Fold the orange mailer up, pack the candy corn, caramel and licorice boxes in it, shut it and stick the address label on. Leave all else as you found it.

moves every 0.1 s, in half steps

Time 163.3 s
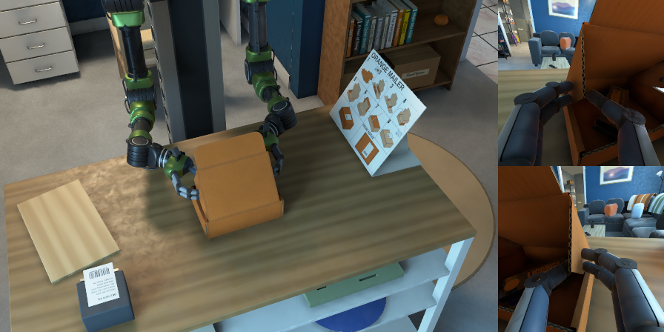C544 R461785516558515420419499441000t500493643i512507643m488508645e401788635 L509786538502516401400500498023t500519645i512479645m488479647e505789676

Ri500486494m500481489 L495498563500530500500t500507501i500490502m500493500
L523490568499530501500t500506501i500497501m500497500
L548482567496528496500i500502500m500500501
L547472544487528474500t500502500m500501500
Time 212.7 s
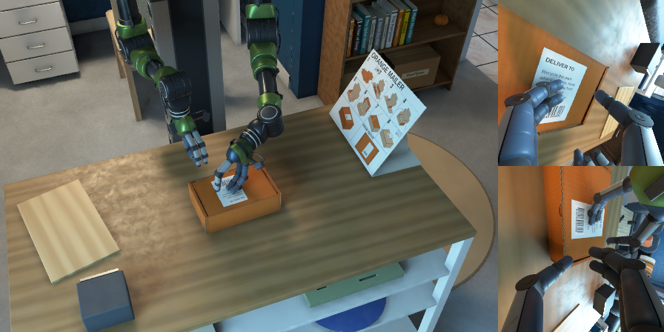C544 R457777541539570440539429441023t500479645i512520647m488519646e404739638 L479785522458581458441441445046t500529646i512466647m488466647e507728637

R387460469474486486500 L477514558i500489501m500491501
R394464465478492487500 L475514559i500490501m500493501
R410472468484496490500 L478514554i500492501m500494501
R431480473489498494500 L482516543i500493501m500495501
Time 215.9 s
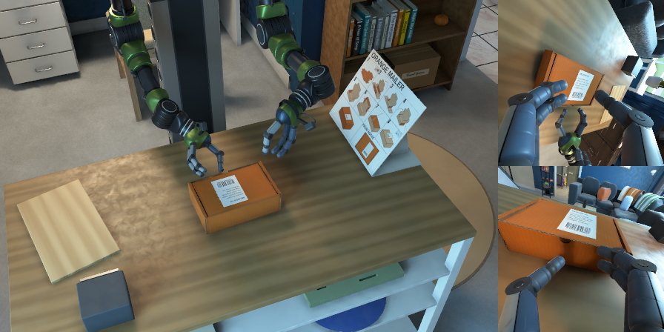C544 R468797552539537415416476451050t500466646i512533647m488533647e392738659 L516758534457580459442441445040t500529646i512472646m488472647e517731646

R559546536558552457500t500482500i500518500m500518500 L587438556
R546528510540536473500t500484500i500516500m500517500 L556460539
R534514481 L529480520
R527504458m500504500
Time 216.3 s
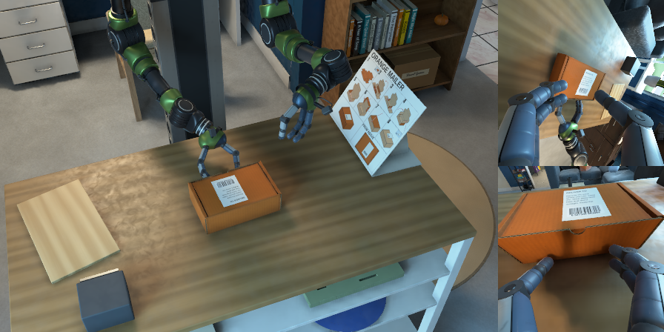C544 R476802552528550418406499467084t500449646i512550647m488550647e392739654 L526752540457581459442441445040t500529646i512472646m488472647e521731648

R525500446
R523498442
R525496441
R525498441
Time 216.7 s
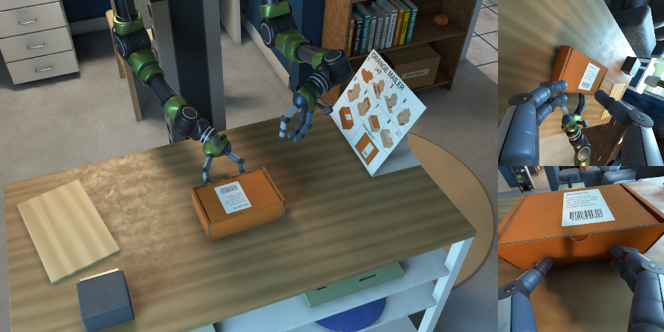C544 R480802543529550419406500467085t500448646i512551647m488551647e399739647 L526752540457581459441441445040t500529646i512472646m488472647e521731648

R523498445
R515498460
hold
hold
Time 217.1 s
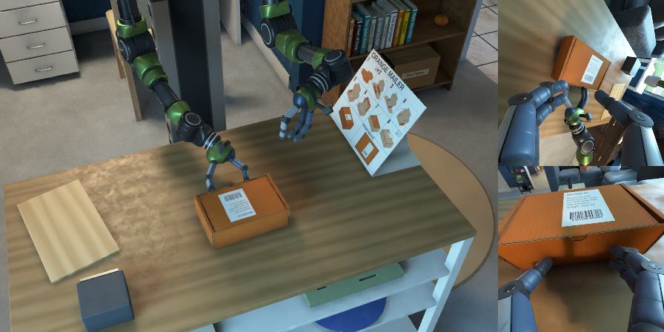C544 R482802536529550418406499467085t500448646i512551647m488551647e403739640 L526752540457581459441441445040t500529646i512472646m488472647e521731648

hold
hold
hold
R500500500
R498500504 L503498503498502494500t500501500
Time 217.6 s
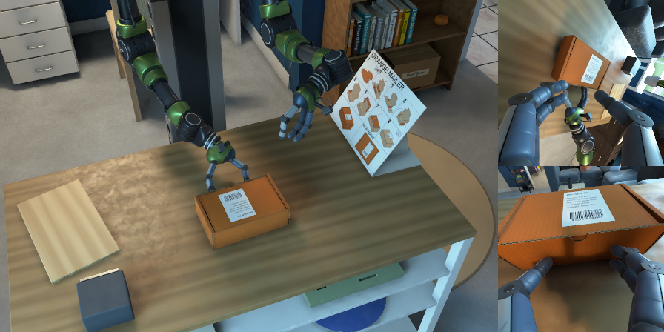C544 R483802536529550419406499467086t500448646i512551647m488551647e403739640 L526752540457581459441441445040t500529646i512472646m488472647e521731648

R491500524 L516496518485506471500
R479496543 L532492533472510442500i500499500m500499500
R468480542500496494500t500506500i500496500m500496500 L548490548460516415500
R457460527501494489500t500503500i500498500m500498500 L556486557457522400500t500501500m500498500
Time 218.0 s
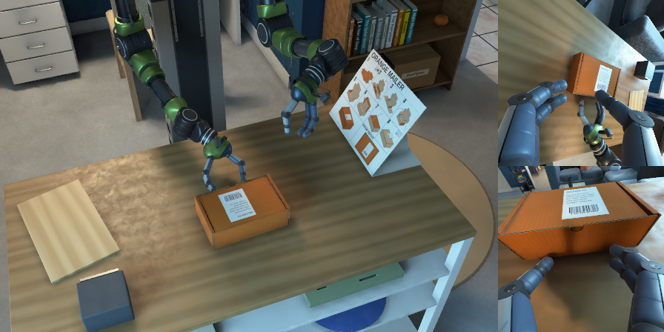C544 R479801542530550419406501465081t500451646i512549647m488549647e400739645 L532751545483583448420457458041t500530646i512471646m488471647e518734654

R450446510502490485500t500505500i500496500m500496500 L563488562457528391500i500499500m500499500
R446438502502488485500t500501500i500498500m500498500 L567490561460534388500t500502500i500498500m500499500
R443436499501488486500t500504500i500497500m500497500 L570492561466540389500m500499500
R442434501501488486500t500500499i500500499m500500499 L570492561471544389500t500502500i500498500m500498500
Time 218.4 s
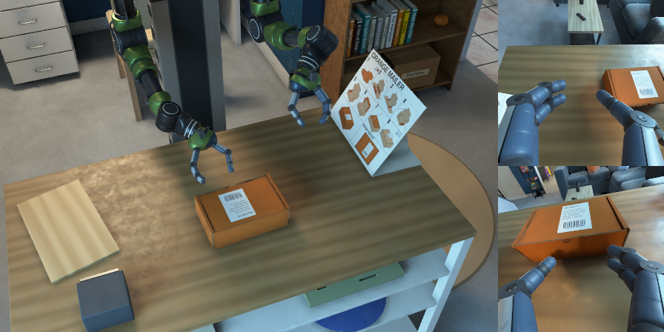C544 R470791542540548422409509459075t500454646i512546647m488546647e396739652 L545749554520567429402509481045t500532646i512470646m488470647e512738668

R442432501499488487500t500504500i500497500m500497500 L571490562479548388500
R442432504498488489500t500501500i500499500m500499500 L574490563484552389500
R442432504496486490500i500498500m500498500 L577490563493558389500t500501500i500499500m500499500
R442434504496486493500t500501500 L578490564501562392500t500502500i500498500m500498500
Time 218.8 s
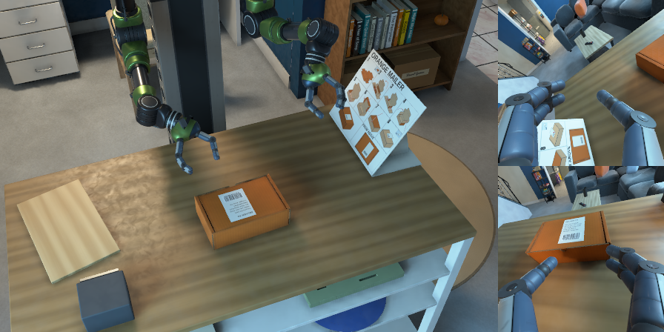C544 R461779543549545425414515452072t500455645i512545646m488545646e396739657 L558747565531542415426567506047t500533646i512468646m488468647e507739678

R442434501496486496500t500504500i500497500m500497500 L580490563508564394500
R442434501496486498500t500502500i500497500m500497500 L583488563516566398500i500498500
R442434501496486498500t500505500i500496500m500496500 L584488565525570401500t500501500m500499500
R443432502497486500500t500501500 L584486565533572404500t500502500i500498500m500498500
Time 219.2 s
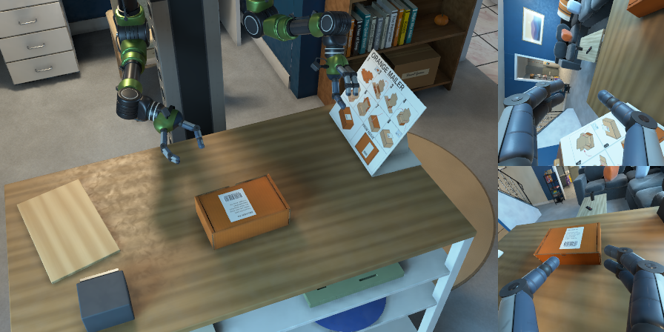C544 R451768543556542429418516445065t500459645i512541646m488541646e398738659 L572745575518535408484593532050t500534646i512467646m488467647e507739679

R443432502496488501500t500505500i500496500m500496500 L587484565542572409500i500499500
R446436502496488504500t500499500i500499500m500499500 L583482560548568418500t500501500
R462454502497492505500t500499500 L560486543538548443500
R479474500 L532492525522526470500
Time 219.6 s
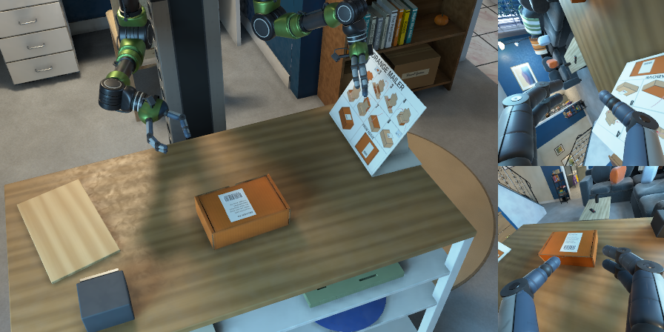C544 R443759543560542432422513439063t500460645i512539646m488539646e400739657 L584744584504551414537579549052t500536646i512466646m488466647e515738673

hold
hold
hold
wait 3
L497498500
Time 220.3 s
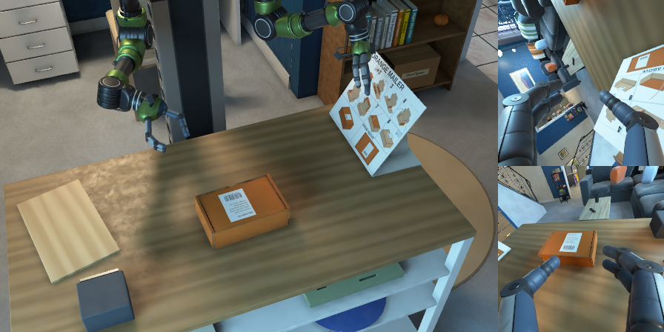C544 R443758543560542432422512439063t500459645i512540646m488539646e400739657 L585743585503553415539577550052t500536646i512466646m488466647e516738673

hold
hold
L499498501
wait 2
R480478502499496501500t500503500i500498500m500498500 L529492520524524479500t500501500i500499500m500499500
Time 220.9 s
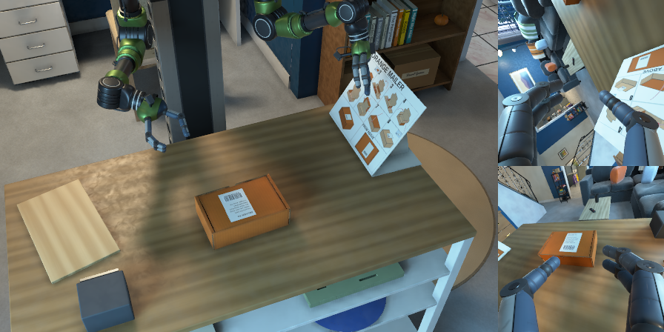C544 R443758543560542432422512439063t500459645i512540646m488539646e400739657 L584743585503553415539577550052t500536646i512466646m488466647e516738672

R462454502497492505500t500506500i500495500m500495500 L558486542549548456500t500502500i500498500m500498500
R448436501497488508500t500503500i500498500m500498500 L582480556571566445500
R443432502498488513500t500508499i500493500m500493500 L590480562583570446500t500502500i500498500m500498500
R443432502498488515500t500504500i500495500m500495500 L591480564592568456500
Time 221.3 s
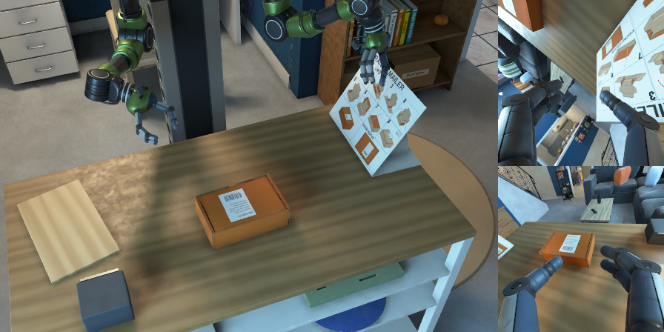C544 R436749543562544435425508435054t500465645i512536646m488536646e401739653 L596742593497578438573545552056t500537646i512464646m488464647e527735664

R443434502499490517500t500507500i500492500m500492500 L590480562596566463500i500498500m500498500
R446438502500492516500i500495500m500495500 L581480559595558475500t500501500
R454448503501492513500t500505500i500495500m500495500 L568482550583546482500m500499500
R470464502499494508500t500505500i500495500m500495500 L545486535557528489500
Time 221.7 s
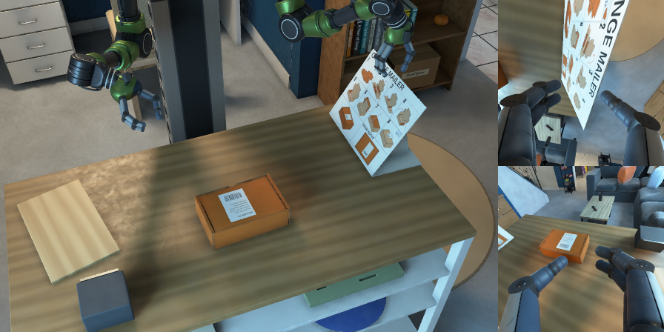C544 R427739543561549438428501431040t500472645i512528647m488528646e400739646 L610740603498599487593506535059t500538645i512463646m488463647e538728653

Rt500501500i500499500m500499500 L522492518530514495500
R494494502500500503500t500505499i500496499m500496499
Rt500501500i500498500m500498500
Rt500505499i500496499m500496499
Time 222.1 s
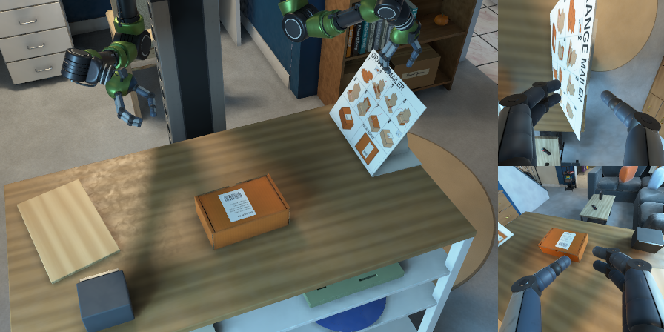C544 R425737543560550438429500430031t500476645i512525646m488525646e399739644 L613739606500600501595500530059t500538645i512463646m488462647e540726650

Rt500499501i500499501m500499501
L499510501t500498500i500502500m500502500
L497530503t500490499i500507500m500507499
Rt500499500 L496548504t500495500i500505500m500505500
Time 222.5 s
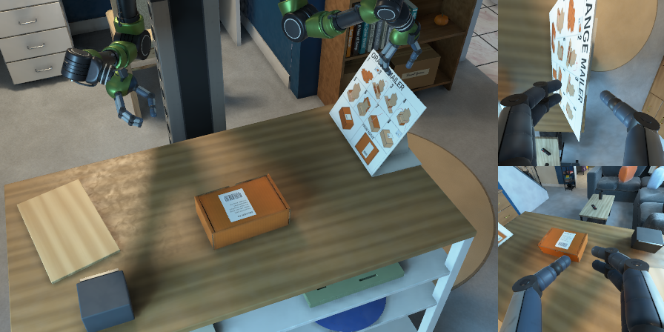C544 R425737543560551438429499430031t500475646i512524647m488524647e399739644 L613741606500600501595500530053t500535645i512465646m488465647e539726651

L496556504500498500500t500496500i500505500m500505500
L496558504t500496500i500510500m500510500
L497556503i500506500m500505500
L497544503t500495500i500505500m500505500
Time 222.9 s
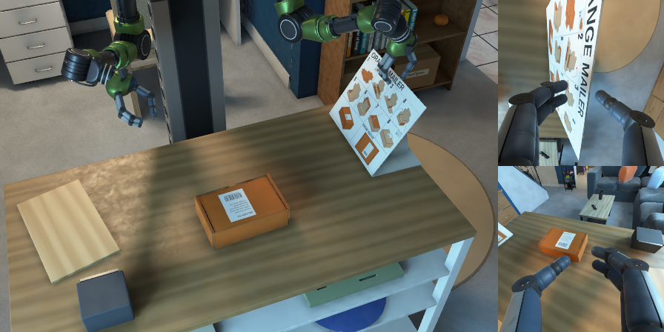C544 R425737543560551438429499430031t500475645i512524647m488524647e399739644 L613750606500600501595500531039t500529645i512474646m488473646e536729653

L499526501t500496500i500504500m500504500
Lt500496500
Lt500497499
Lt500491497i500507498m500507498
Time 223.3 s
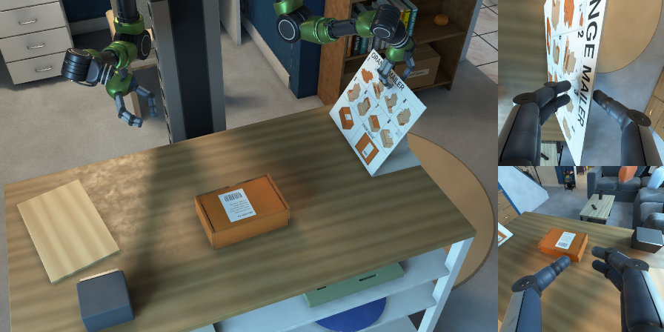C544 R425737543560551438429499430031t500475645i512524647m488524647e399739644 L613754606500600501595500531030t500525645i512477646m488477646e535729654

Lt500496500i500504500m500505500
Li500504501
Lt500499502i500503501m500503501
Lt500497501i500504500m500504500
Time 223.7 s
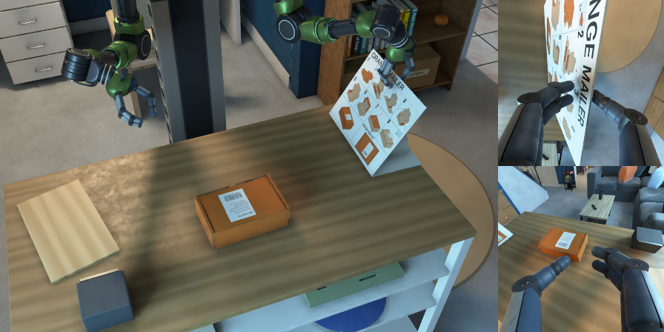C544 R425737543560551438429499430031t500475645i512524647m488524647e399739644 L613754606500600501595500531021t500520645i512482647m488482646e535729654

Lt500496500i500505500m500504500
Lt500495500i500505500m500505500
Lt500495500i500505500m500504500
Lt500496500i500505500m500504500
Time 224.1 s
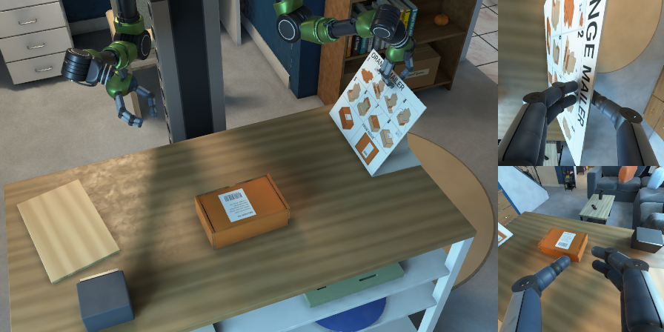C544 R425737543560551438429499430031t500475645i512524647m488524647e399739644 L613754606500600501595500531010t500515645i512488647m488487646e535729654

Lt500495500i500505500m500505500
Lt500495500i500501500
Lt500495500i500499500m500505500
Lt500495498i500506498m500505498
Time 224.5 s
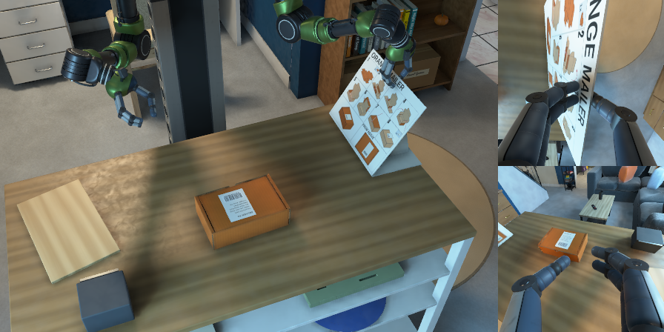C544 R425737543560551438429499430031t500475645i512524647m488524647e399739644 L612754606500600501595500531004t500511646i512489647m488490647e535729654

Lt500488493i500513494m500511494
Lt500481489i500519491m500516491
Li500517492
Lm500515493
hold
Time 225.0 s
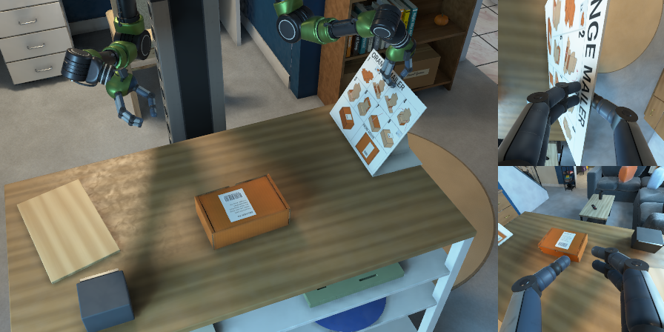C544 R425737543560551438429499430031t500475645i512524647m488524647e399739644 L612754606499600500595500531001t500510645i512492646m488492646e536729654

Li500516493
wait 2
L480490502500514497500
L463484501500530497500
L442484501500544497500
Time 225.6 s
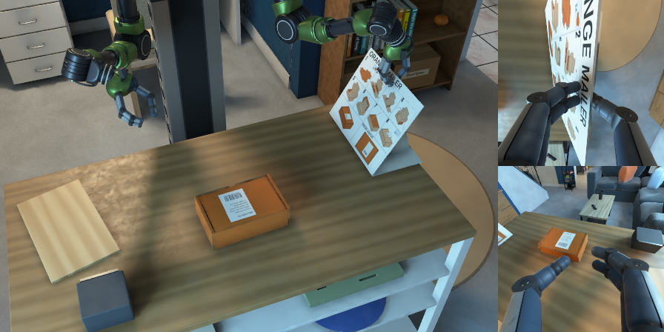C544 R425737543560551438429499430031t500475645i512524647m488524647e399739644 L609752606500600500598500522000t500510645i512491646m488493645e534730655

R497498503 L431492500500552500500
L419496496500556500500i500517492m500511495
L414498496500556500500
L408500493499556499500
